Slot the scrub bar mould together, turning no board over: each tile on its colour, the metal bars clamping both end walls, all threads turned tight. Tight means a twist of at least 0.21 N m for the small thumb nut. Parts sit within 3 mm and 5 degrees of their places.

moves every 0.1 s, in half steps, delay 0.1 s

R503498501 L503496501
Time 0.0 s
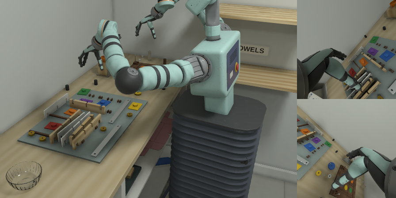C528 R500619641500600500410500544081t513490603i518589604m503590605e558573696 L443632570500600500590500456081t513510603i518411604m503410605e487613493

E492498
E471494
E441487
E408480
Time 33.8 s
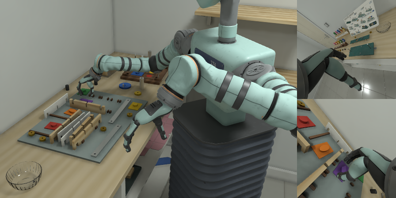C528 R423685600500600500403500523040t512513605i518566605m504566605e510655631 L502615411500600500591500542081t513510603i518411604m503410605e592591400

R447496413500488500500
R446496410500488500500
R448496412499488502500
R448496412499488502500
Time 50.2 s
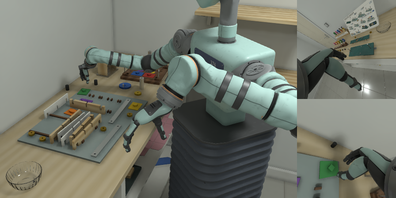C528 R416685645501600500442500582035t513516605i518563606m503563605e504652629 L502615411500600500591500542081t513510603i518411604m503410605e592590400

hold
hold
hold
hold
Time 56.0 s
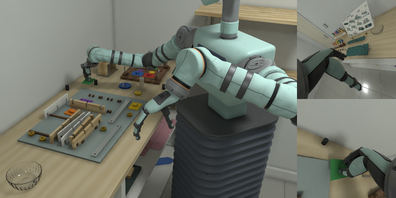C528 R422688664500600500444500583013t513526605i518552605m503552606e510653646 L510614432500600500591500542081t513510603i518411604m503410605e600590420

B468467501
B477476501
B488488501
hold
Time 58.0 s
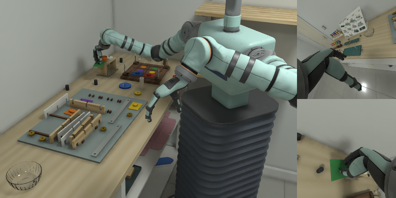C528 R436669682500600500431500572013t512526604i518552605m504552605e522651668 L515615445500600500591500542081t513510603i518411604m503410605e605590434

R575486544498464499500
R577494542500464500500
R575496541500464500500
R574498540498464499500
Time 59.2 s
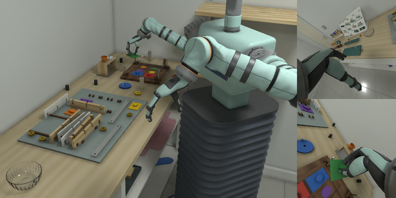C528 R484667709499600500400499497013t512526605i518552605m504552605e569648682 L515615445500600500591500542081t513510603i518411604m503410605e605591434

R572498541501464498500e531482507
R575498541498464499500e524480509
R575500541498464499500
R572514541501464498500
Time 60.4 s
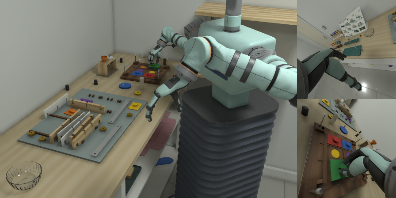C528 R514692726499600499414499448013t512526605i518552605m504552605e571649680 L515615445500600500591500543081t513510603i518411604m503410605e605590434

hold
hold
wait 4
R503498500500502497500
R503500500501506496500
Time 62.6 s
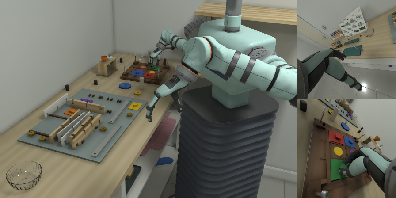C528 R515696727504600499413503451013t513526604i518552605m504551605e570650680 L515615445500600500591500543081t513510603i518411604m503410605e605590434

R501498498500498500500
hold
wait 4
R500498497
hold
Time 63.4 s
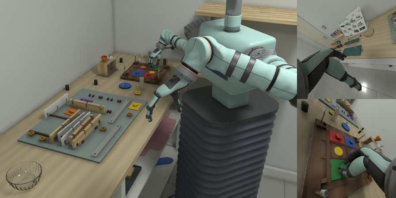C528 R515696726504600499413503450013t513526604i518552605m504551605e569650680 L515615445500600500591500543081t513510603i518411604m503410605e605590434

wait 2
Rt500506498i500497499m500497499
Rt500501500i500500501m500499500
Rt500499500i500501500m500501500
Rt500499500i500502500m500502500
Rt500498500i500503500m500503500
Rt500498500i500503500m500503500
Rt500496500i500504500m500506500
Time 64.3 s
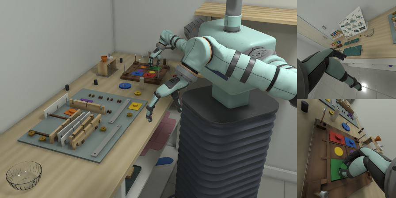C528 R515696726505600499413503450019t513523605i518555605m504554605e569650680 L515615445500600500591500543081t513510603i518411604m503410605e605590434

Ri500504500
hold
hold
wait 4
R501494498
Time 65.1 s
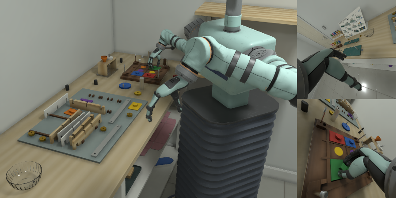C528 R515696726505600499413503450027t513519605i518559605m504559605e569650680 L515615445500600500591500543081t513510603i518411604m503410605e605590434

hold
hold
R502496501
hold
hold
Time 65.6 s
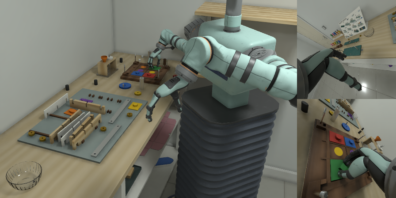C528 R515696726505600499413503450027t513519605i518559605m504559605e570650680 L515615445500600500591500543081t513510603i518411604m503410605e605590434

R501496498
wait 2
R501486498
R501474498
R500468500
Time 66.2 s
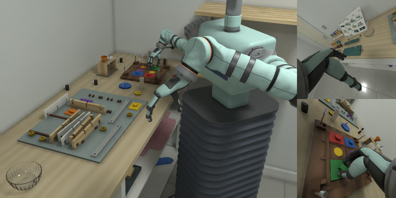C528 R515694726505600499413503450027t513519605i518559605m504559605e571649681 L515615445500600500591500543081t513510603i518411604m503410605e605590434

R502470501
R503480500
hold
hold
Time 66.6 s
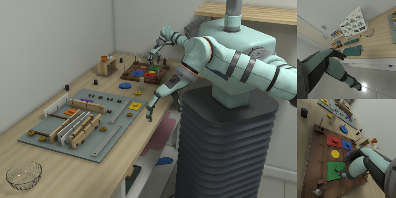C528 R515689726505600499413503450027t513519605i518559605m504559605e572647682 L515615445500600500591500543081t513510603i518411604m503410605e605590434

hold
Re505494504
R500496500e517474514
Re526456522
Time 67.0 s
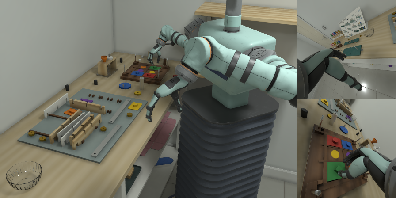C528 R515689726505600499413503450027t513519605i518559605m504559605e572647682 L515615445500600500591500543081t513510603i518411604m503410605e605591434

Re526450522
Re520454519
hold
R501498498
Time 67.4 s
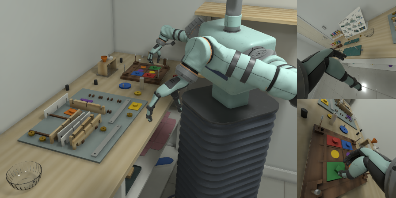C528 R515689726505600499413504450027t513519605i518559605m504559605e578636687 L515615445500600500591500543081t513510603i518411604m503410605e605591434

hold
hold
hold
R498484496t500495500i500505500m500505500
R493474486500502500500t500490500i500511500m500511500
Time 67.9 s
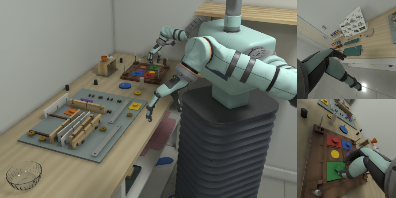C528 R514688726505600499413503450029t513519605i518560605m504560605e578636687 L515615445500600500591500543081t513510603i518411604m503410605e605591434

R477476465500508500500t500488500i500512500m500512500
R460482444500512500500
R449490430500514500500
R441494421499516502500
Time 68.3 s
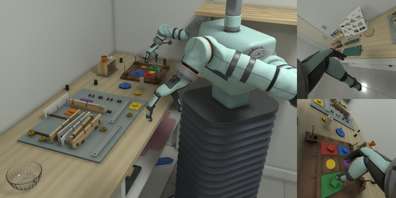C528 R506685715505600499410504457051t513507605i518571605m504571605e582636686 L515615445500600500590500543081t513510603i518411604m503410605e605591434

R439498416500518503500
R439498416500518503500
R439496416499516502500
R439496416499516502500
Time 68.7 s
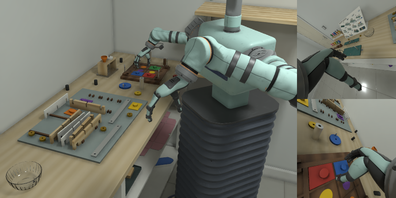C528 R494685699504600499405504468052t513507605i518572605m504572605e582638685 L515615445500600500591500543081t513510603i518411604m503410605e605591434

R441498418500516503500
R439496419500516503500e462518500
R441496418499518502500e453522498
R441496418499518502500e446522497
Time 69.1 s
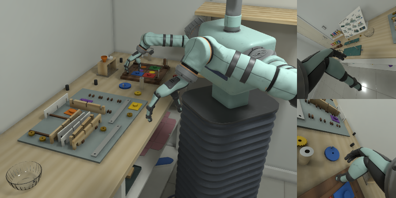C528 R480685681503600499402503481052t513507605i518572605m504572605e576640685 L515615445500600500590500543081t513510603i518411604m503410605e605591434

R441496418500516503500e437524495
R441498418502516501500e431528490
R439496419500518500500e425528485
R439494419499518502500e420528478
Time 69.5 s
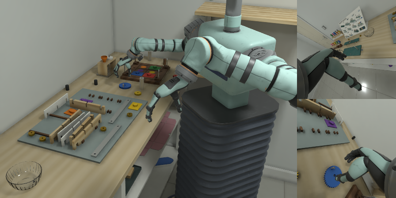C528 R465685660503600499400503495052t513507605i518572605m504572605e557647683 L515615445500600500590500543081t513510603i518411604m503410605e605591434

R442496419499516502500e419530470
R442496419499516502500
R441496418500518503500
R441496418500518503500
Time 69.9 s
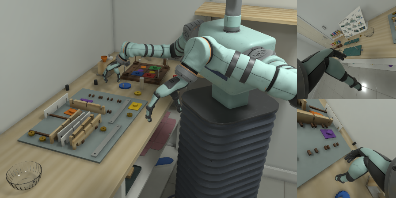C528 R451685642502600499400502509052t513507605i518572605m504572605e538653675 L515615445500600500591500543081t513510603i518411604m503410605e605591434

R442496419500516500500
R444496417500516500500
R441496418500516503500
R441496418500516503500
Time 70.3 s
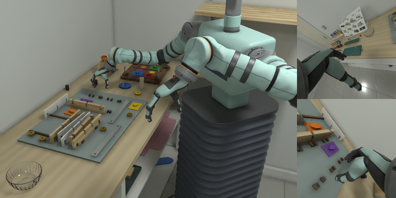C528 R437685623501600499402501522052t513507605i518572605m504572605e520658660 L515615445500600500590500543081t513510603i518411604m503410605e605590434

R442498419499516502500
R442498419499516502500
R442496419500516503500
R442496419502518501500
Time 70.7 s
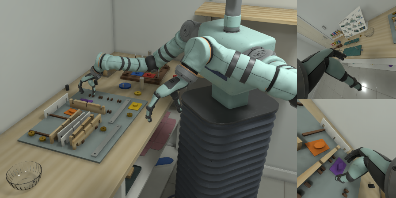C528 R424685605501600500406501534052t513507605i518572605m504572605e505658639 L515615445500600500590500543081t513510603i518411604m503410605e605590434

R444498423502516501500
R449498430499514502500
R462500445499512502500
R477502465500508503500
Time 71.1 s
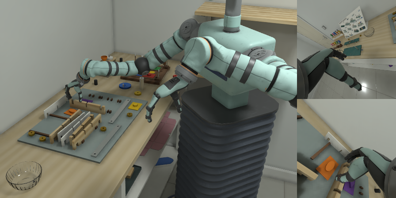C528 R412685589501600500411500545052t513507605i518572605m504572605e495652620 L515615444500600500590500543081t513510603i518411604m503410605e605590434

R490502484
hold
hold
hold
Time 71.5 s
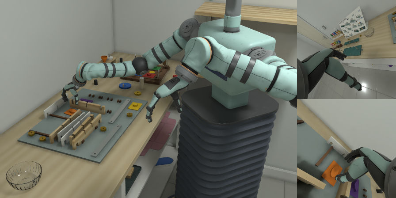C528 R411685587500600500411499546052t513507605i518572605m504572605e494650618 L515615445500600500590500543081t513510603i518411604m503410605e606590434

hold
hold
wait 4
R502496504
hold
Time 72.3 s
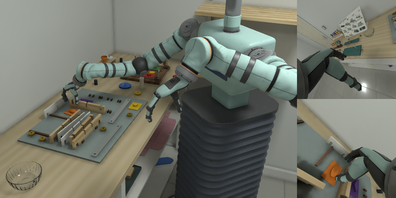C528 R411685587499600500411499546052t513507605i518572605m504572605e494650618 L515615445500600500591500543081t513510603i518411604m503410605e605590434

R502498504
hold
hold
hold
R502514501
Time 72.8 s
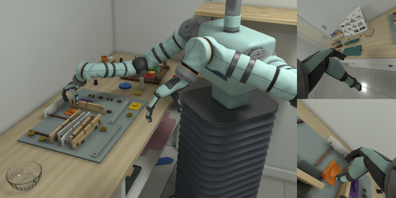C528 R411685588500600500411499546052t513507605i518572605m504572605e494651618 L515615445500600500591500543081t513510603i518411604m503410605e605590434

R502534501498502499500
R503542500
R503542500
R503534503
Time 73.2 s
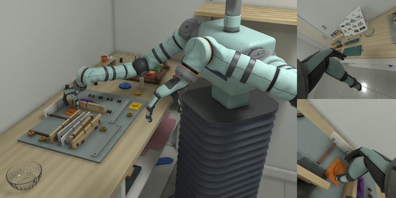C528 R411694587500600500412500547052t513507605i518572605m504572605e495652617 L515615445500600500591500543081t513510603i518411604m503410605e605590434

R503520503
R502508501
hold
hold
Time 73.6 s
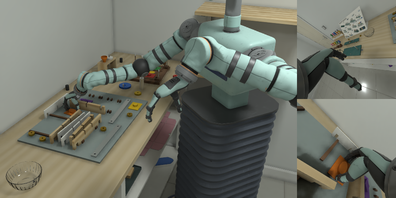C528 R411698588500600500412500547052t513507605i518572605m504572605e495652617 L515615445500600500591500543081t513510603i518411604m503410605e605590434

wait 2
Rt500503500i500497500m500497500
Rt500505500i500495500m500495500
hold
Rt500504500i500495500m500495500
Rt500504500i500495500m500495500
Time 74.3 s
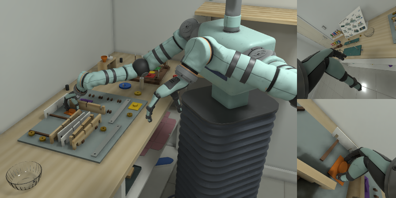C528 R411698588500600500412500547043t513511605i518567605m504567605e495652617 L515615445500600500591500543081t513510603i518411604m503410605e605590434

Rt500504500i500495500m500495500
Rt500504500i500495500m500495500
Rt500501500i500499500m500495500
Rt500499500m500495500
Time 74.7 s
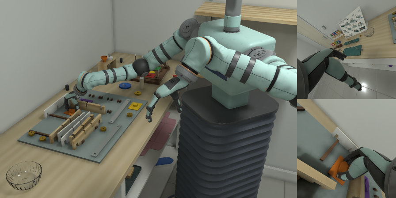C528 R411698588500600500412500547036t513513605i518563606m504561605e495652617 L515615445500600500591500543081t513510603i518411604m503410605e605590434

Rt500503500i500497500m500500499
Rt500509498i500494499m500500499
hold
Rt500509499m500498500
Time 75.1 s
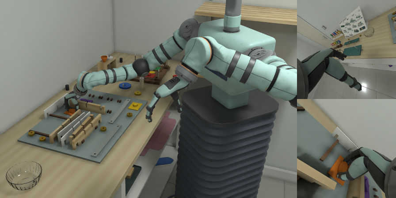C528 R411698588500600500412500547034t513514604i518562605m504561605e495652617 L515615445500600500591500543081t513510603i518411604m503410605e605590434

Rt501509499i499494499
hold
hold
R502480501
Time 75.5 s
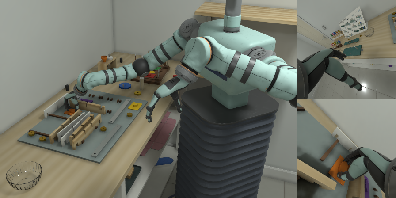C528 R411698588500600500412500547034t513515604i518562605m503561605e495652617 L515615445500600500591500543081t513510603i518411604m503410605e605590434

R502460501
R503436503e491486508
R505420507
R517418527
